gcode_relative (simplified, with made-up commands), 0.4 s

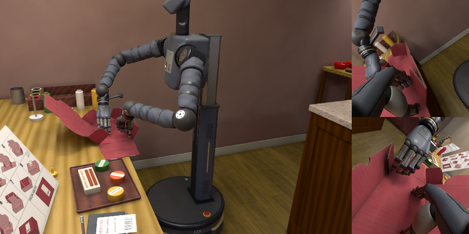R 461 -22 795, 2 3 -100, 5 100 3, 96, tips 15 -11 123, 21 106 124, 4 106 126, -13 107 121, -28 104 102. L 363 90 813, 2 -10 -99, -12 99 -10, 47, tips 15 -16 124, 21 -78 125, 4 -78 125, -12 -78 122, -28 -81 109. Base. Camera 554 1522 1480, -28 -89 -37, -96 29 2

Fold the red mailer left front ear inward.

T1 G91 G1 X0.0 Y0.0 Z0.0 A0.0 B0.0 C0.0 S87.5
T1 M100 (middle) 0.1 0.9 -0.3
T2 G91 G1 X7.4 Y10.4 Z7.9 A0.0 B-0.1 C3.0 S47.4
